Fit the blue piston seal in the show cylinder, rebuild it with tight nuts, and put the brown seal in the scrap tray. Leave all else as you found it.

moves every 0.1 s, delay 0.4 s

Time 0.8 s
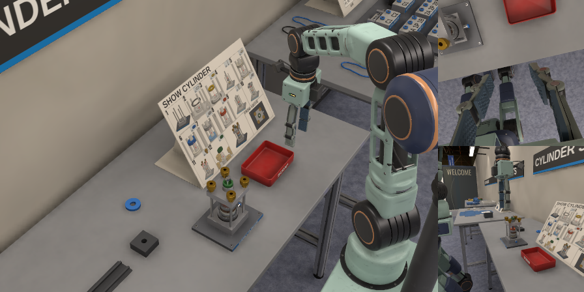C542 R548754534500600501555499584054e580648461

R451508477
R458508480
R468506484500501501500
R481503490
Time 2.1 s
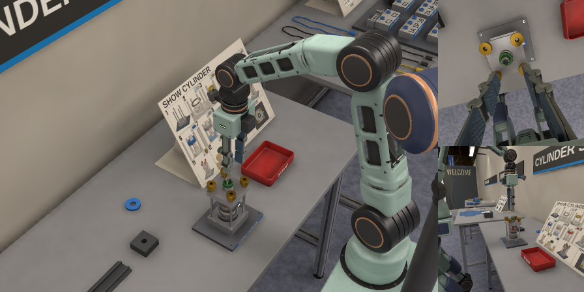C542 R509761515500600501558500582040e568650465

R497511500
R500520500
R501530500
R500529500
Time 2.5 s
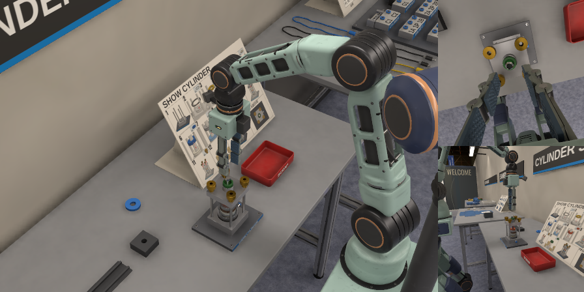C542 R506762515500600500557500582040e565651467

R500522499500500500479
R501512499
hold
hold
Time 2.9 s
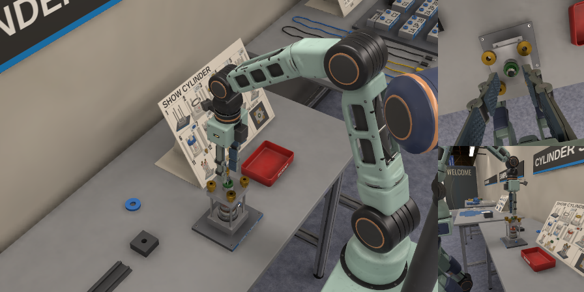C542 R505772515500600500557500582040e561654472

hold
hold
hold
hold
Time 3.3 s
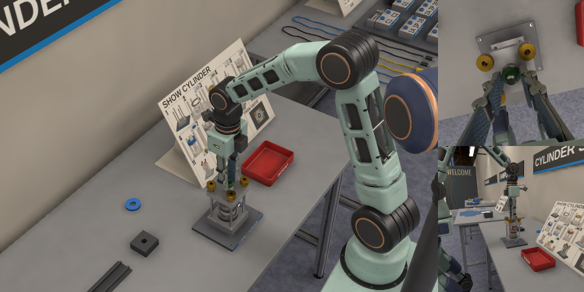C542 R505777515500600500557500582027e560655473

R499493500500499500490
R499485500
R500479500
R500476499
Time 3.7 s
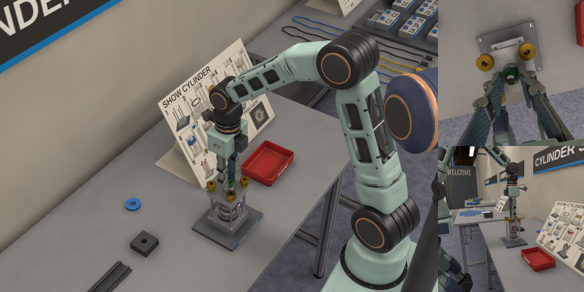C542 R505777515500600500557500582027e560655473

R496478492500499500500
R492483483500498500500
R486497472500495500500
R482512463499493500500
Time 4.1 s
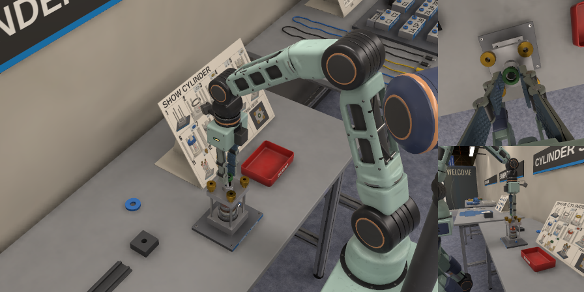C542 R505768515500600501556500583027e563653469

R481523461499491500500
R482528461500489500500
R484532464500488500500
R485536467499488500500e480510509
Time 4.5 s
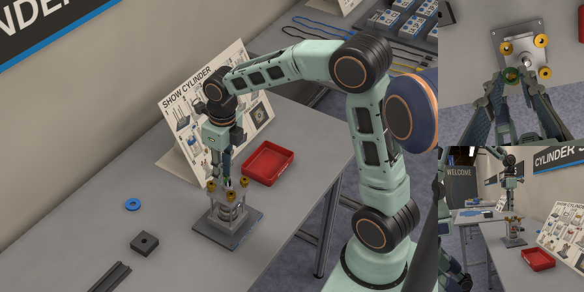C542 R500766504500600501551500586027e563651465

R485538469499488501500e477512510
R485537470500488501500
R486538469500488501500
R486538470500489501500
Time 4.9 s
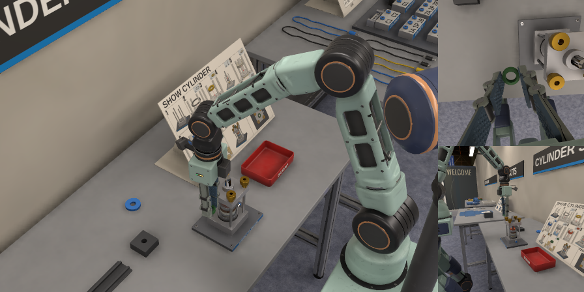C542 R492781488501600500535499594027e555655467

R487539471500490501500
R488537475500492500500
R492534482500494500500
R495530489500496501500
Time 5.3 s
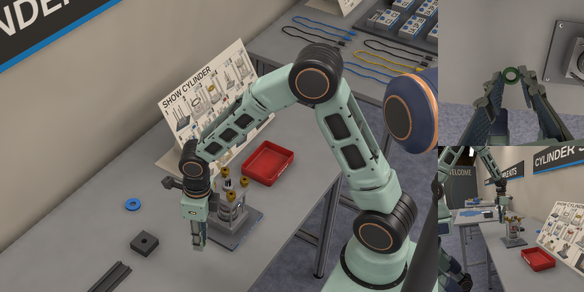C542 R486797475500600500517500598027e542662469

R498521495
R500514499
R500507500
R500503500
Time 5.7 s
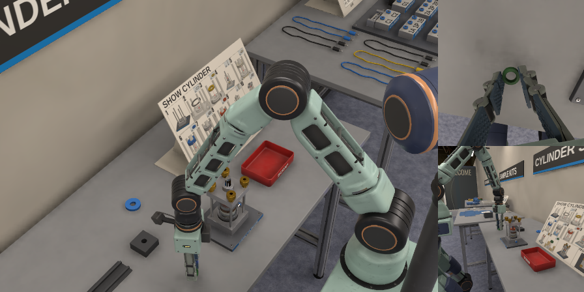C542 R482812467500600500508500600027e530670468

hold
hold
R500501500
R500500500500500500513
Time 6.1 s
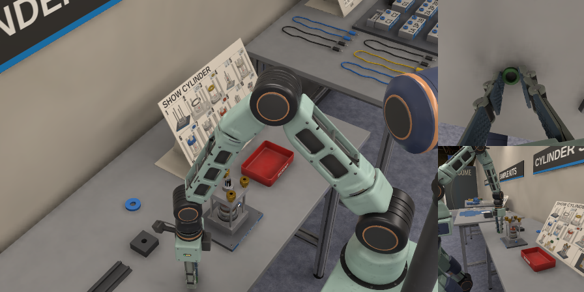C542 R482816466499600500508500600027e527672468

hold
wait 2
R500498500500501500497
R500490500500504500500
R501480501500510500500
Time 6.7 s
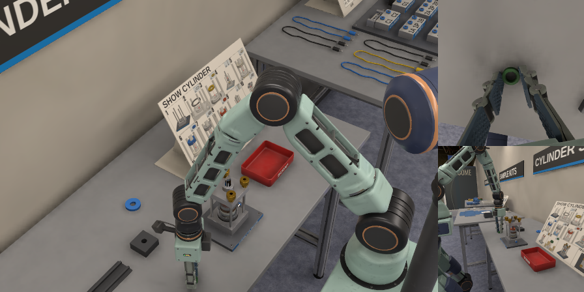C542 R482816466500600500508500600038e527672468

R504472506500526500500
R507467512500542500500
R511464517500548499500
R514463522500551499500
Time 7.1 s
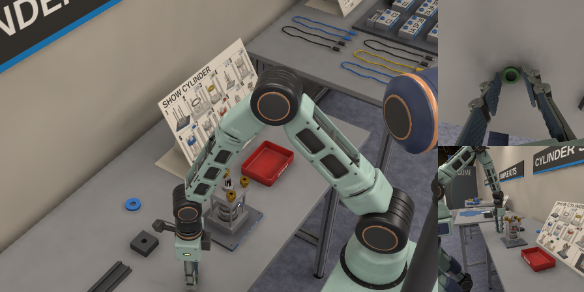C542 R482814466499600500510500599037e528671467

R516463525500552500500
R517464525500551500500
R517464526501551499500
R517464526501552499500
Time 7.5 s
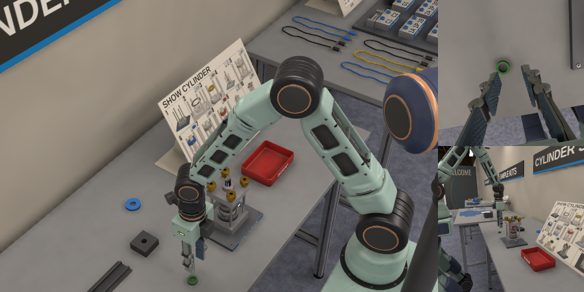C542 R486798472500600500568500573037e541660461

R517465526500552499500
R519467528500551499500
R521471532501552499500
R522478533501551499500
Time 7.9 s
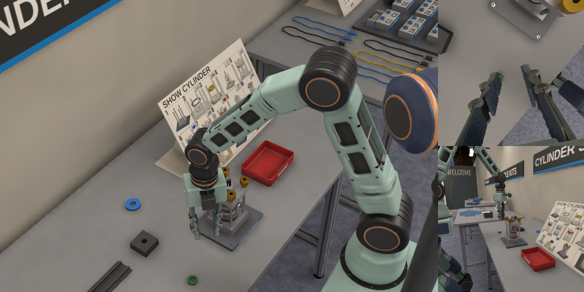C542 R493782483499600500600501503037e553653457

R524485536500551499500
R525490538501551500500
R526494539501551499500
R524500536501549499500
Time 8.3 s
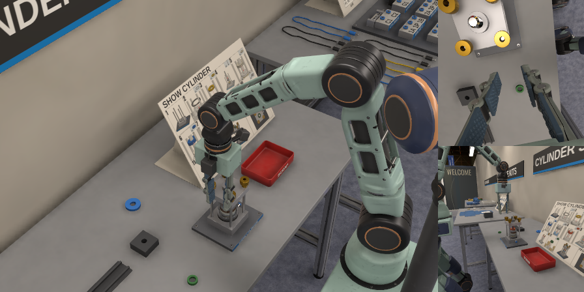C542 R501770494500600500579500439037e560650455

R517513525501543499500e492504511
R509524513501533500500
R504526505501518500500
R501522501501506500500
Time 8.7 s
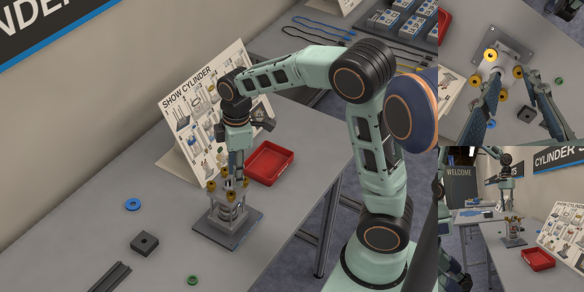C542 R513765512500600499504499400037e562650458

R500513500
hold
R500500500500499500500
hold
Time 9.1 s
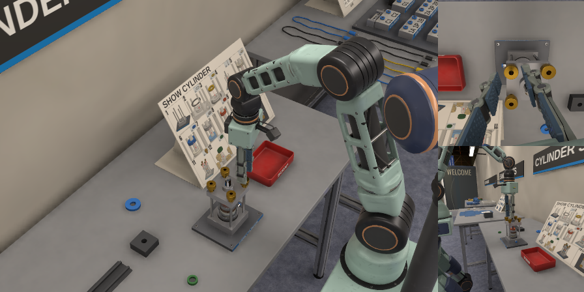C542 R516774517500600500464500407037e557653462

hold
R500500499500500500479
R499500499500496500500
R499500500500477500500
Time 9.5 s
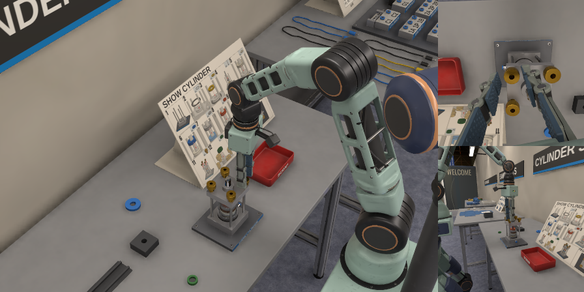C542 R516776517500600500464500407037e556653462

R500500500500456500500
R500500500499447500500
R500500500499445500500
R500500500499445500500
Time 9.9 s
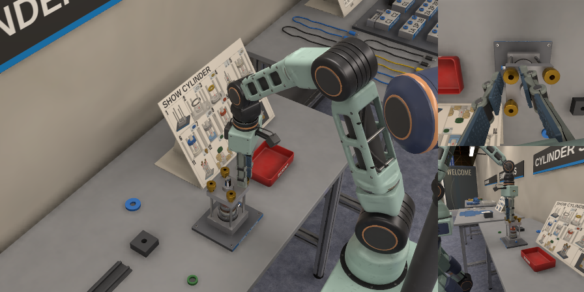C542 R516776517500600500478500402024e557653462

R500500500499446500490
R500500501499445500500
R500500501499445500500
R500500501499446500500
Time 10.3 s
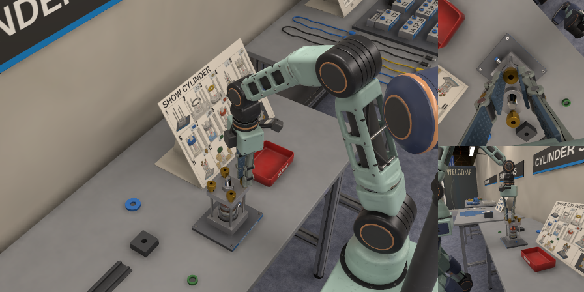C542 R516776517500600500556500417023e559652465

R500500501499445500500
R500500501499445500500
R500500501500445500500
R500500501500444500500
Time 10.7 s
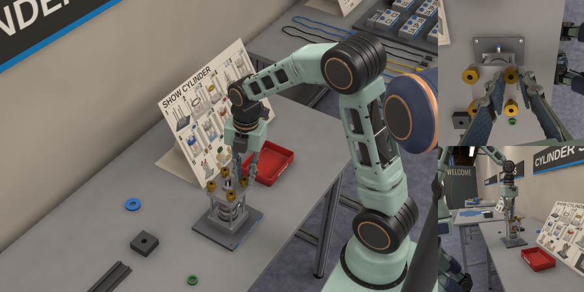C542 R516776517500600500599500486023e562652467

R500500501500446500500
R500500501499445500500
R500500501499445501500
R499500501499446501500
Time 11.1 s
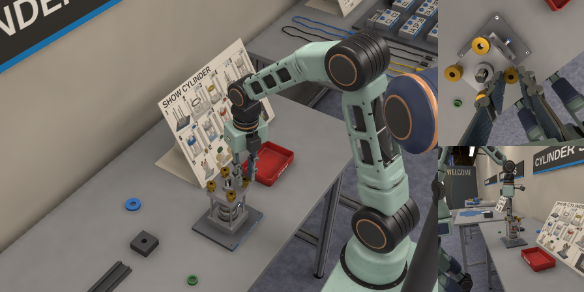C542 R516776517500600500583500556023e563652468

R499500500500445501500
R499500500500444500500
R499500500499444500500
R499500500499445500500
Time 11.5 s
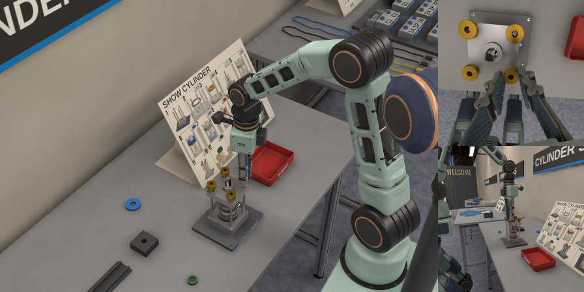C542 R516776517500600500505500600023e566652471

R499500500499445501500
R499500500499445501500
R499500500500444501500
R499500500500445501500
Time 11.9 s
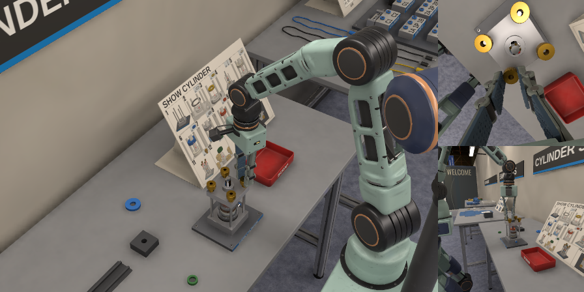C542 R516776517500600500437500577023e567652472

R499500500500449501500
R499500500500468501500
R499500500500489501500
hold
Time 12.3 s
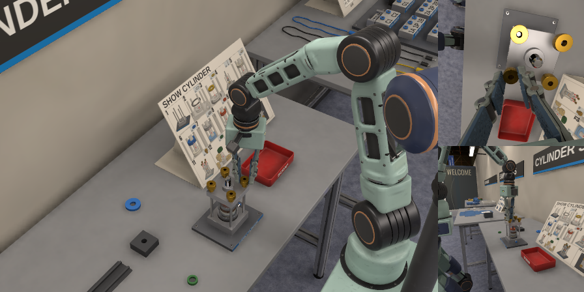C542 R516776517500600500400500495023e570653476

hold
R499500500500501501510
R499500500500505501508
R500500500500524500500
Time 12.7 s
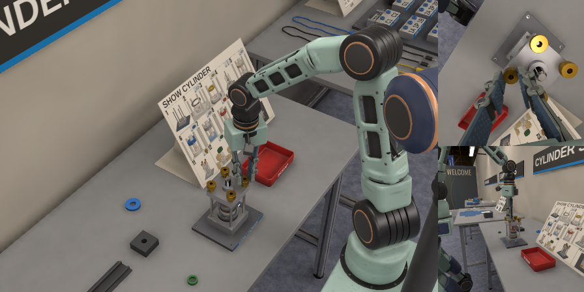C542 R516776517501600500406500467023e571653476

R501500500500544500500
R500500499500553500500
R501500499500555500500
R501500500500555500500
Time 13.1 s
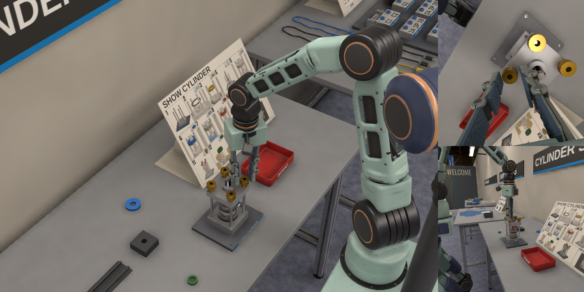C542 R516776517500600500402500482031e571653476

R500500500500554499500
R500500500500554499500
R500500500500556499500
R500500500500556500500
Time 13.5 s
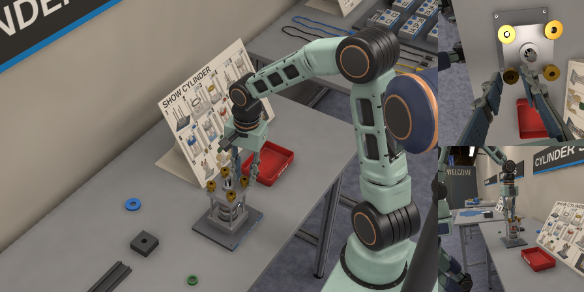C542 R516776517499600500420499560031e569652473

R500500501501554500500
R500500500501555499500
R500500500500556499500
R500500500500555500500
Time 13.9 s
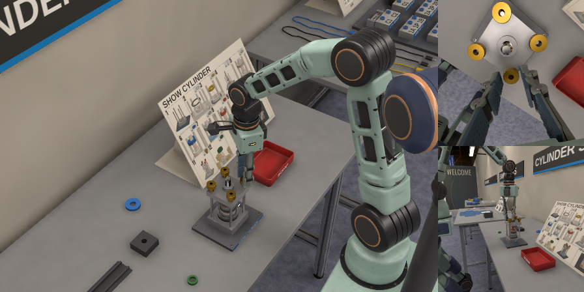C542 R516776517500600500489500599031e566652471

R500500500501554500500
R500500500501554500500
R500500500500555500500
R500500500500555500500
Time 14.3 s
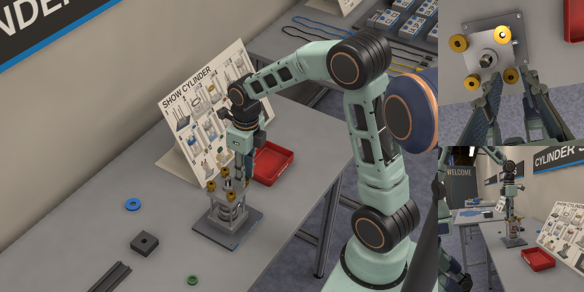C542 R516776517500600500567500574031e564652469

R500500500501555500500
R500500500501555499500
R500500500500555500500
R500500500500555500500
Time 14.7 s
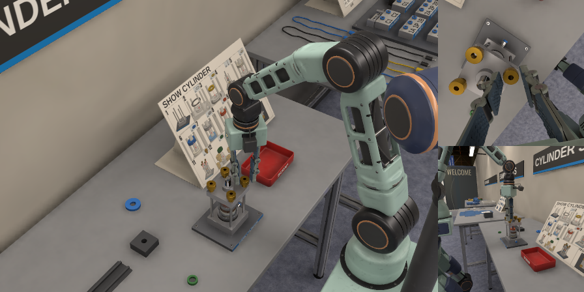C542 R516776517500600500599500512031e562652467

R500500500501556500500e497500497
R499500500501554500500
R501500500501554500500
R500500499500554500500
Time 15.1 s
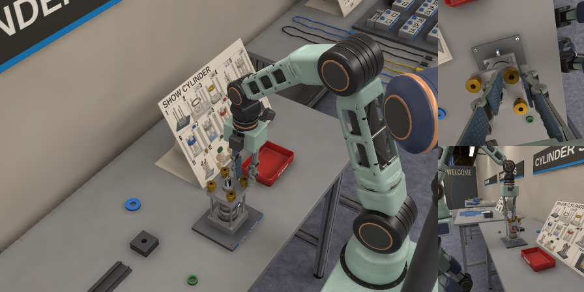C542 R516776517500600500568500427031e559652464

R500500499500550500500
R500500500501531500500
R500500500501511500485
hold
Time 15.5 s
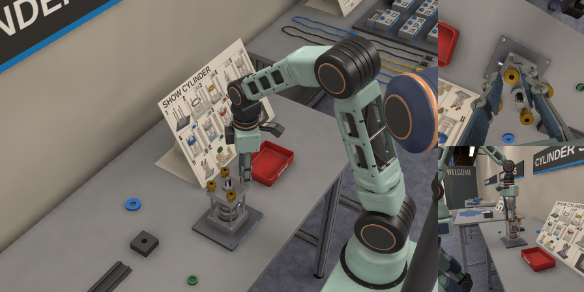C542 R516776517500600500502500400031e558652463

R500500501500496500500
R500500500499477500500
R500500500499456500500
R500500500499447500500
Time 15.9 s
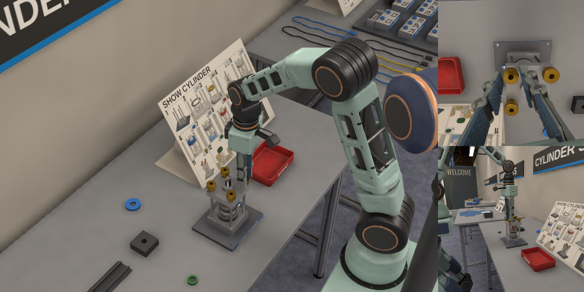C542 R516776517500600500465500406026e557653462

R500500500499445500490
R500500500499446500500
R500500500499446500500
R500500500499445500500
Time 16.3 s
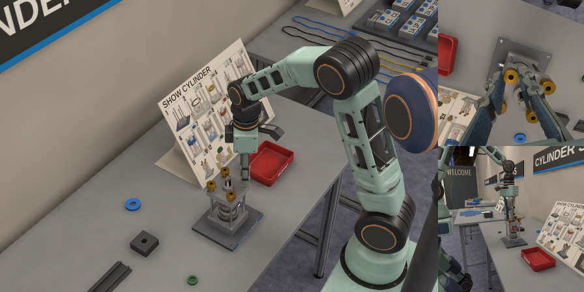C542 R516776517500600500509500400024e557653463

R500500500499445500500
R500500500499445500500
R500501500499446499500
R500501500499444499500
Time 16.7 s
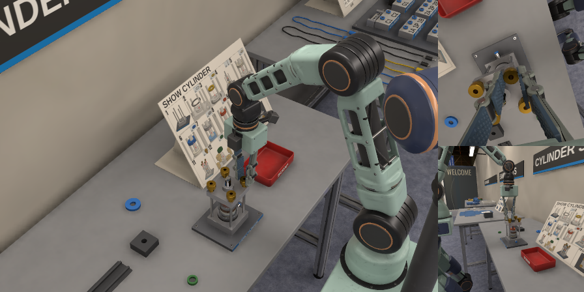C542 R516776517500600501585500448023e561652465

R500501500499445500500
R500501500499445500500
R500501500500445500500
R500501500499446500500
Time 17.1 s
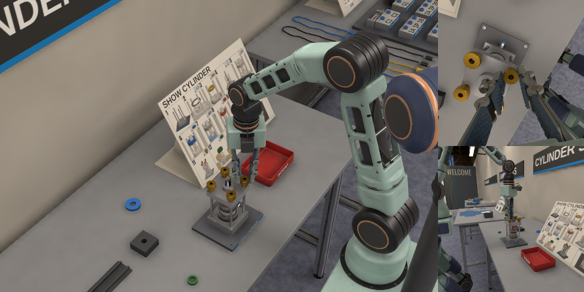C542 R516776517500600501598500517023e562652467

R500501500499446500500
R500501500499445500500
R500500500499444501500
R500500500499445501500
